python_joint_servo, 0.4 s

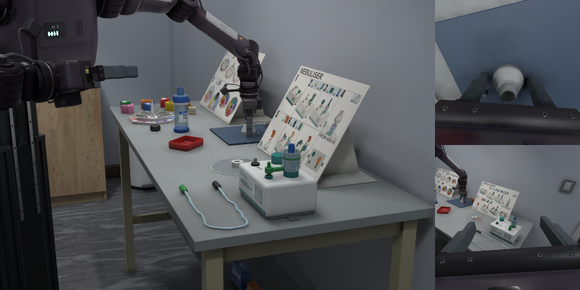R joints 10 91 -30 111 3 55 -123, 465 -216 1157, 24 97 -7, 94 -22 26, 110. L joints 58 85 -108 49 -46 28 98, 243 735 823, 0 0 -100, -53 85 0, 69. Torso joints 794. Base. Camera 1159 -995 1312, -50 82 -27, 86 51 -1
right.servo_j([0.172, 1.581, -0.530, 1.933, 0.051, 0.958, -2.143])
right.gripper.move(0.110)
left.servo_j([1.012, 1.476, -1.882, 0.861, -0.810, 0.481, 1.713])
left.gripper.move(0.069)
torso.move(0.794)
base.move(0.000, 0.000, 0.000)

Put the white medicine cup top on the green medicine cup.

left.gripper.move(0.044)
